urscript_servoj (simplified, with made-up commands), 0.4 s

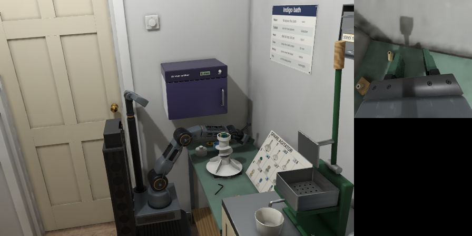R joints -11 29 73 21 23 155, 719 149 70, 78 29 -56, 35 -94 1, 44. Torso joints 110. Base. Camera 8 -1577 963, 12 93 -36, 99 -15 -6
servoj([-0.1834, 0.5101, 1.2733, 0.3608, 0.4058, 2.7048])
rq_move(136)
set_torso([0.110])
set_base([0.000, 0.000, 0.0000])

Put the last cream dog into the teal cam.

servoj([-0.2935, 0.6098, 1.1054, 0.2844, 0.4463, 2.7991])
set_base([0.000, 0.000, 0.0001])
